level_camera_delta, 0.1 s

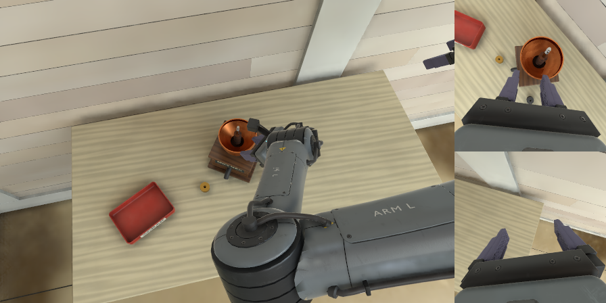R 619 690 611, -25 87 42, 79 -6 61, 94. L 66 753 342, -44 83 34, 61 0 79, 44. Base. Camera 955, 0 92 40, 100 0 0

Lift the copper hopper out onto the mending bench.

R500500500 L454477511500494501500 B500500500
